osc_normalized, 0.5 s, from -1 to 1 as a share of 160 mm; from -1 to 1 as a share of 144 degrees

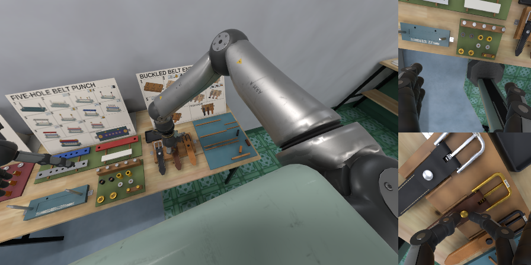R 508 -32 57, 3 -3 -100, 79 -62 4, 10, tips 0 -15 145, 23 102 129, 0 13 147, -23 103 129. L 399 339 346, 0 0 -100, 0 -100 0, 126, tips 0 76 145, 23 -74 147, 0 -74 147, -23 -74 147. Base. Head -22 54. Camera 123 -25 703, 54 -22 -81, -37 -93 0

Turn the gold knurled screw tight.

[0.002, 0.001, 0.000, 0.000, -0.001, 0.006, 0.93, 0.000, 0.015, -0.007, 0.000, 0.000, 0.000, 0.000, -0.021, -0.007, 0.000, 0.000, 0.000, 0.000, 0.000, 0.000, 0.000, 0.000, 0.000, -1.00, 0.000, 0.000, 0.000, 0.000, 0.000, 0.000, 0.000, 0.000, 0.000, 0.000, 0.000, 0.000, 0.000, 0.000, 0.000, 0.000, 0.000]
